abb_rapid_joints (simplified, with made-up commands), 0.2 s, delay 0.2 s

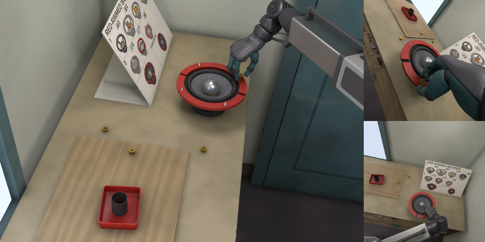R joints 45 84 202 36 -85 -93, 598 -394 116, -1 -2 -100, 71 70 -2, 23, tips 15 28 122, 24 67 123, 6 66 123, -9 31 79, -18 32 71. Torso joints 703. Base. Camera 383 818 1059, 23 -68 -70, -92 -37 7
MoveAbsJ [44.8,84.5,202.4,36.1,-84.8,-92.8], v10, fine, tool0;
g_MoveTo 23.1;
Set_thumb [15.0,28.3,122.2];
Set_index [23.7,66.7,122.7];
Set_middle [6.3,66.2,123.0];
Set_ring [-9.1,31.1,78.6];
Set_little [-18.3,32.5,70.6];
Set_torso [703.4];
Set_base [0.0,0.0,0.0];

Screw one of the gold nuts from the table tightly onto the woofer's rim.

MoveAbsJ [41.3,84.9,287.1,26.9,-110.7,-130.2], v1500, fine, tool0;
Set_thumb [15.1,28.4,122.2];
Set_middle [6.3,65.6,122.6];
Set_ring [-8.7,30.9,77.6];
Set_little [-17.6,32.7,71.0];
Set_base [0.1,0.0,0.0];
